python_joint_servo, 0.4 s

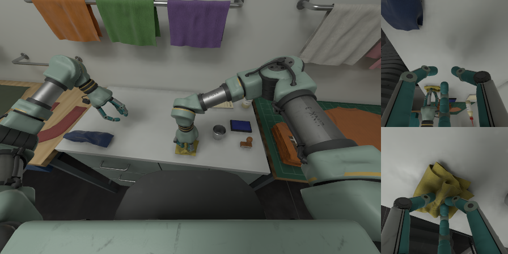R joints 95 7 -114 105 -115 82 -10, 405 10 437, -1 -5 -100, -11 -99 5, 16, tips 0 -29 146, 8 5 146, -8 4 147. L joints 63 52 -47 81 136 -125 -86, 525 334 528, -4 -38 -92, 91 37 -19, 32, tips 0 24 147, 21 -12 147, -21 -12 147. Torso joints 346. Base. Head 0 52. Camera 102 2 973, 62 0 -79, 0 -100 0
right.servo_j([1.651, 0.128, -1.986, 1.841, -2.003, 1.432, -0.170])
right.gripper.move(0.016)
right.move_thumb(0.000, -0.029, 0.146)
right.move_index(0.008, 0.005, 0.146)
right.move_middle(-0.008, 0.004, 0.147)
left.servo_j([1.104, 0.900, -0.828, 1.418, 2.367, -2.184, -1.507])
left.gripper.move(0.032)
left.move_thumb(0.000, 0.024, 0.147)
left.move_index(0.021, -0.012, 0.147)
left.move_middle(-0.021, -0.012, 0.147)
torso.move(0.346)
base.move(0.000, 0.000, 0.000)
head.move(-0.002, 0.902)

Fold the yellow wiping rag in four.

right.servo_j([1.650, 0.127, -1.987, 1.839, -2.003, 1.432, -0.171])
right.gripper.move(0.025)
right.move_thumb(0.000, -0.041, 0.147)
right.move_index(0.009, 0.005, 0.146)
right.move_middle(-0.009, 0.005, 0.146)
left.servo_j([1.104, 0.900, -0.828, 1.417, 2.367, -2.184, -1.508])
